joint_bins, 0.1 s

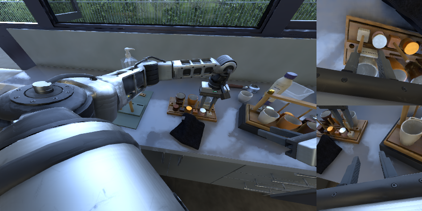R joints 100 46 -118 108 -86 14 -4, 502 -53 123, 40 71 -58, 87 -49 0, 41. L joints 73 30 -72 75 -107 94 -104, 538 177 58, 1 0 -100, -57 82 0, 35. Torso joints 415. Base. Head 48 45. Camera 95 60 441, 48 52 -71, 74 -67 0

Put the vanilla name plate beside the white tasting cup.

128 128 128 128 128 128 128 95 128 128 128 128 128 128 128 116 128 128 128 128 128 128
